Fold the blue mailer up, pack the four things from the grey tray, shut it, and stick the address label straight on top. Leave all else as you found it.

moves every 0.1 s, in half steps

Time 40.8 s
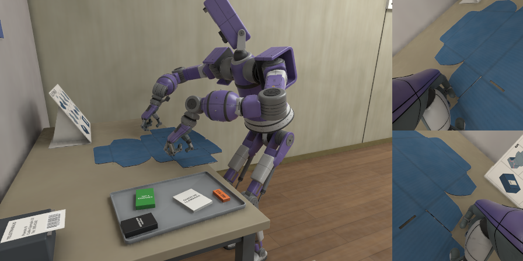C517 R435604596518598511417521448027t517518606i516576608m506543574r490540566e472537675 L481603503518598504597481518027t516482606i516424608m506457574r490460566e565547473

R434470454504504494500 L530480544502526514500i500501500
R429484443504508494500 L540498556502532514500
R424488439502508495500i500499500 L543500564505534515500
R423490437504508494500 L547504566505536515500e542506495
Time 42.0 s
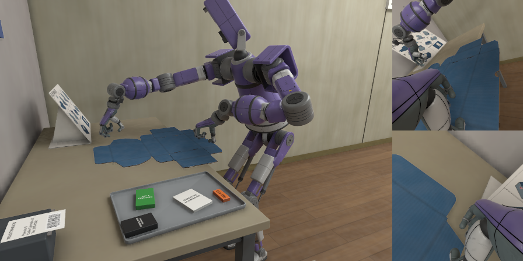C517 R394602561532594514414535463026t517518606i516575608m506543574r490540566e455543614 L507604541488599510584516448026t516482606i516425608m506457574r490460566e586551472

R487542486 L541502558504532514500
R496530500 L525502539502520510500
R496512502 L510502517502508504500
hold
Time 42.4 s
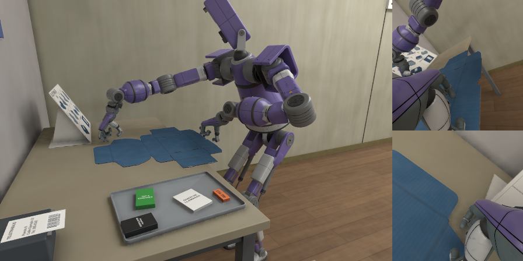C517 R393607560532594514414535463026t517518606i516575608m506543574r490540566e457544609 L512604548484598513576521438026t516482606i516425608m506457574r490460566e588552472

R500502500
hold
hold
Li500499500
Lt514493504i500493502m500500506r500500502
